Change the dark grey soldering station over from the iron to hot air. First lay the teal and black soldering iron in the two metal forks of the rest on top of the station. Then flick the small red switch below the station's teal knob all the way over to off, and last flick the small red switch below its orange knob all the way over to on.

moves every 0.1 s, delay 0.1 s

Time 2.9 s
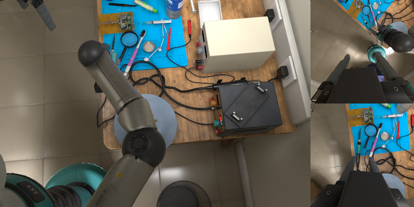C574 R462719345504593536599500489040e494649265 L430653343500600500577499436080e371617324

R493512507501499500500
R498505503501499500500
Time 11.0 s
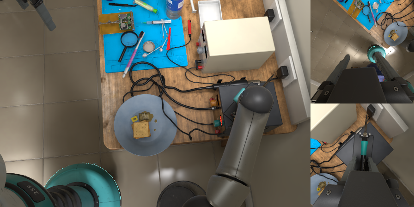C574 R567706304522595523573500432036e521646230 L430653343500600499577499436080e371617324

hold
R500491500
R500481500
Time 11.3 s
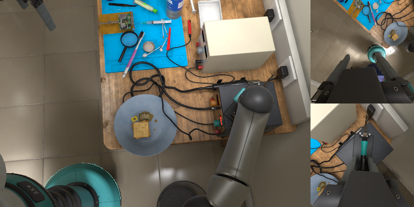C574 R567706304522595523573500432036e521646230 L430653343500600499577499436080e371617324

R498472497501500500500
R496470493502499500489
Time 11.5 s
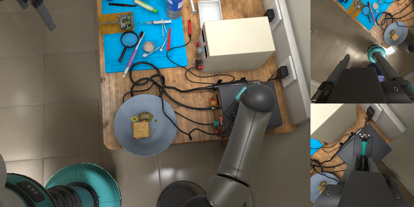C574 R567702304522595523573500432036e521644230 L430653343500600499577499436080e371617324

R491477483503497498500
R484487473504496497500
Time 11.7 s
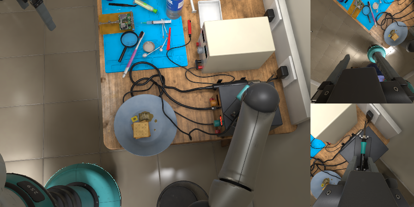C574 R566696302522594525574500432030e522641227 L430653343500600499577499436080e371617324

R480494466506496497489
R477496462507495496500
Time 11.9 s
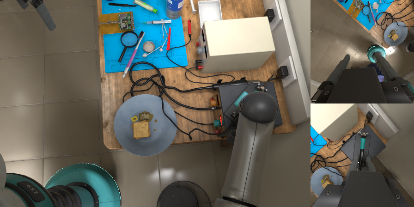C574 R563693297524593528576500435025e525639216 L430653343500600499577499436080e371617324

R474498459507493495493
R473500458508493495500
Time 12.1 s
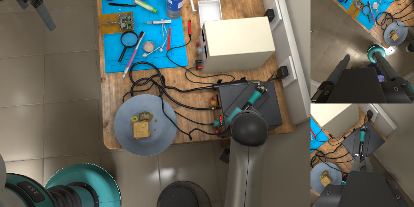C574 R558691289526590534578501437014e526639203 L430653343500600499577499436080e371617324

R475508461509492495492
R476518465510492495500
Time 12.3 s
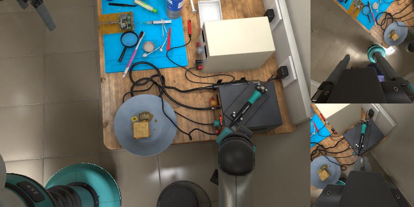C574 R553691280528587540581501441008e525642188 L430652343500600499577499436080e371617324

R481530475510492495500
R490540491509493495500
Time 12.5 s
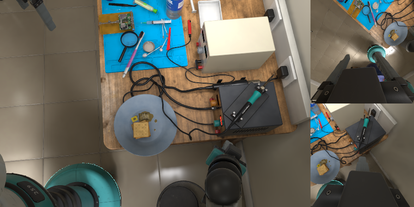C574 R548695272529582549584501446000e521647175 L430653343500600499577499436080e371617324

R496546506507494495500
R499546517506495496500
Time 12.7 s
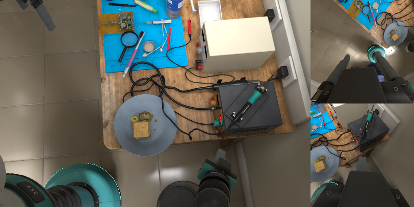C574 R545703269530577556587501451000e518651169 L430652343501600499577499436080e371617324

R501541524504496497500e513503524
R502533528503497498500
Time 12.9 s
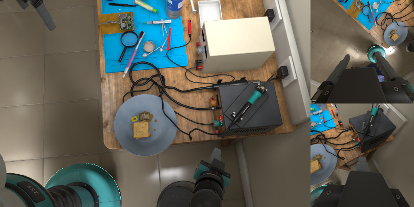C574 R545713273530574560589501454000e519653171 L430652343500600499577499436080e371617324

R502523528502498498500
R501517521501499499500
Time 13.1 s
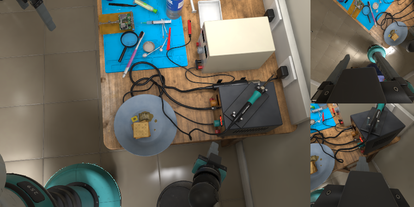C574 R546720279530572563590500457000e522653178 L430652343500600500577499436080e371617324

R500509514
hold
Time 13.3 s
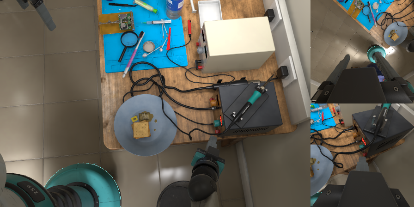C574 R546724284530571564591500458000e524655183 L430653343500600500577499436080e371617324

hold
R501500499
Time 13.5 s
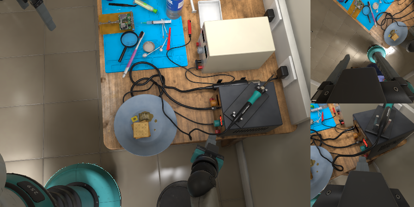C574 R545725286530571564591500458000e525655185 L430653343500600500577499436080e371617324

hold
hold
R500500500
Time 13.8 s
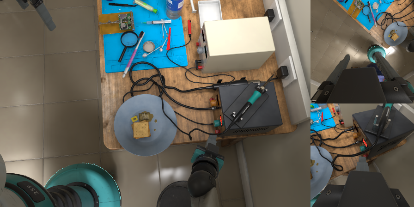C574 R546725285530571564591500458000e524655185 L430652343500600499577499436080e371617324

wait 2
R503506505
R506513509
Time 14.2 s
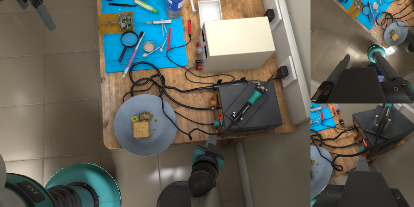C574 R546725286530571564591500458000e524655185 L430652343500600499577499436080e371617324

R507517511
R506516510
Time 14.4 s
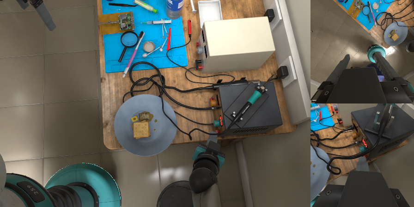C574 R547729288530571564591500458000e525656188 L430653343500600499577499436080e371617324

R504513507
R502511503
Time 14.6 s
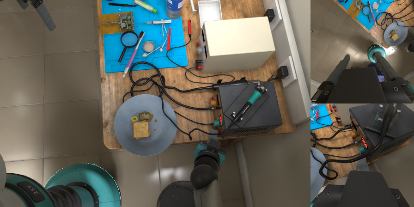C574 R548732290530571564591500458000e526658191 L430653343500600500577499436080e371617324

R500510500
R500509500
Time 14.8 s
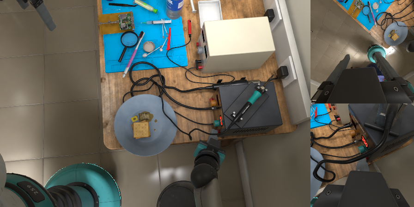C574 R549734290530571564591500458000e526659193 L430653343500600500577499436080e371617324

R500506500
hold
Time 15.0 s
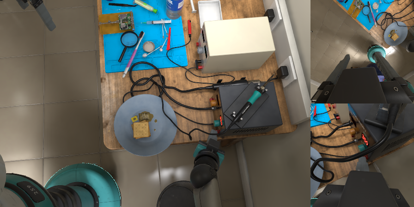C574 R549736290530571564591500458000e526660193 L430652343500600500577499436080e371617324

hold
hold
R500502500
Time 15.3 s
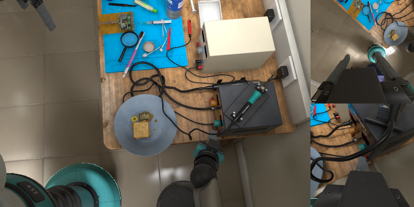C574 R549736290530571564591500458000e526660193 L430652343500600499577499436080e371617324

R500503500
hold
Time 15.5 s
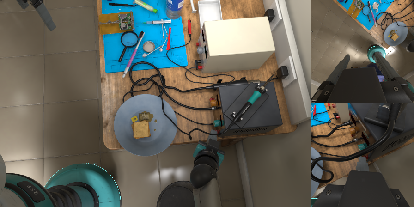C574 R549737290530571564591500458000e526661193 L430652343500600499577499436080e371617324

hold
R500502500
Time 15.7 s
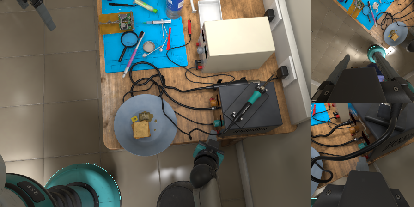C574 R549737290530571564591500458000e526661193 L430652343500600499577499436080e371617324

R500503500
hold
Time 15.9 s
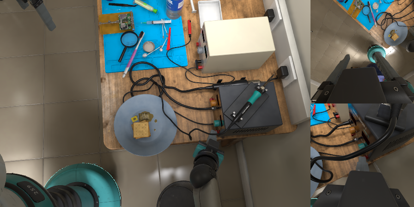C574 R549737290530571564591500458000e526661193 L430652343500600499577499436080e371617324

R500503500500500500500
hold
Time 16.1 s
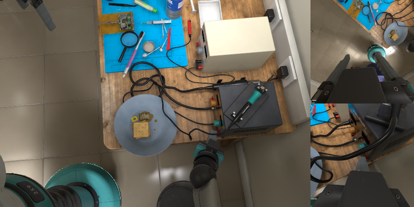C574 R549737290530571564591500458000e526661193 L430652343500600500577499436080e371617324

hold
R496496495
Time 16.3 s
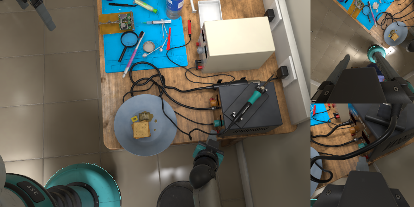C574 R549737290530570564591500458000e526661193 L430652343500600500577499436080e371617324

R492488491
R487478489500501500500
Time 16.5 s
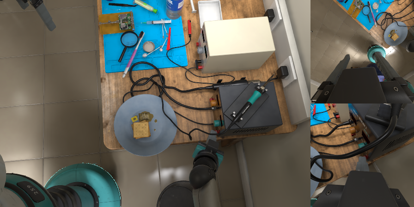C574 R548737290530571564591500457000e525661192 L430653343500600499577499436080e371617324

R483472487500502500500
R478465486500504501500
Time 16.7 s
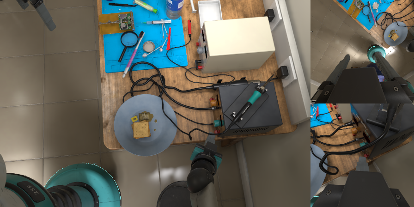C574 R546732287530571564590500457000e525659188 L430653343500600499577499436080e371617324

R474460485499505501500
R472458485499506501500e496485482
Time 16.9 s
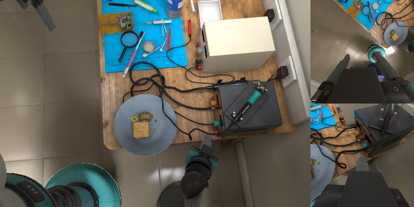C574 R541725284532571563589500454000e524657183 L430653343500600499577499436080e371617324

R472458487499508501500
R473461498498513502500
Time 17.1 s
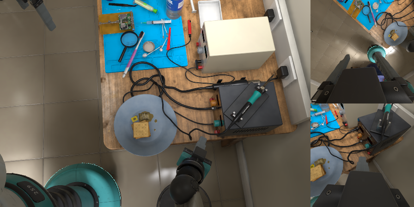C574 R535716281534571561587500451000e523654179 L430652343500600499577499436080e371617324

R475466512498518503500
R482478528497522503500
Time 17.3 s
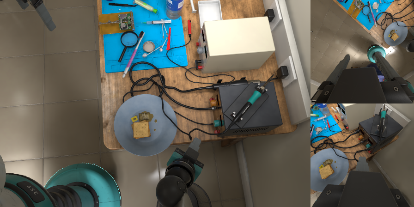C574 R529707279539572557582501443000e523651180 L430652343500600500577499436080e371617324

R489490538497524502500
R493497544497525502500
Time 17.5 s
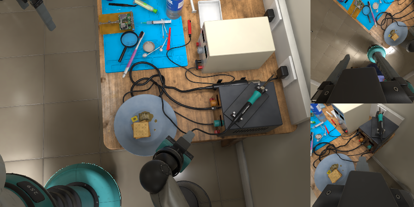C574 R525702284545574550572502431000e526649194 L430652343500600500577499436080e371617324

R494500545498525503500
R495502546498525503500
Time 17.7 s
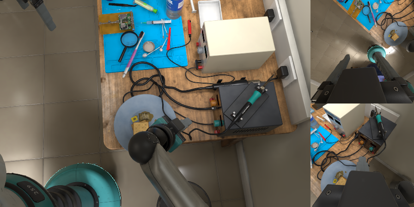C574 R523701294552576539558502419000e526647212 L430653343500600500577499436080e371617324

R498506544498524502500
R507517538498522502500
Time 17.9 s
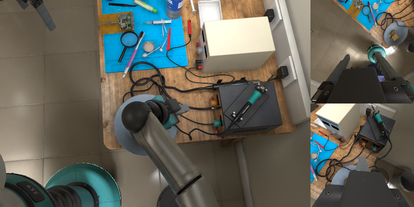C574 R522702304556578527542502409000e522647228 L430652343500600500577499436080e371617324

R517528530499518502500
R526537518500512501500
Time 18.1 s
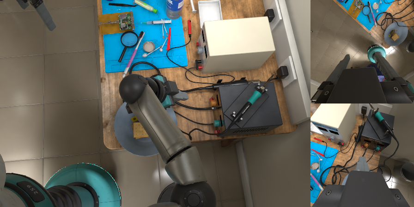C574 R523705312558580516526501403000e516649241 L430653343500600500577499436080e371617324

R531540508500507500500
R532538503500504500500
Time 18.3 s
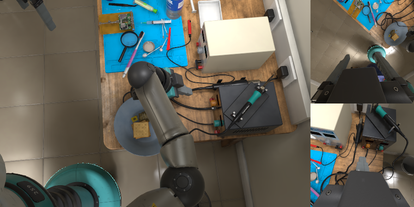C574 R528712316558581509515500401000e513653247 L430653343500600500577499436080e371617324

R528533502500503500500
R522526501
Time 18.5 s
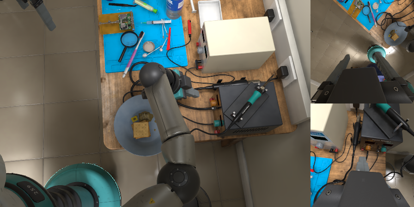C574 R535721317558581506511500401000e511658248 L430652343500600500577499436080e371617324

R516518500501501500500
R508509500
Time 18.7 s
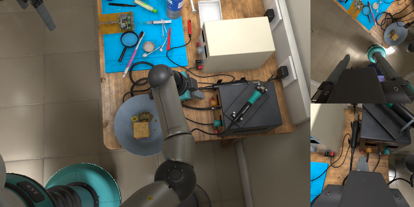C574 R539727317558581505509499400000e510661249 L430653343500600500577499436080e371617324

hold
R501500501500499499500
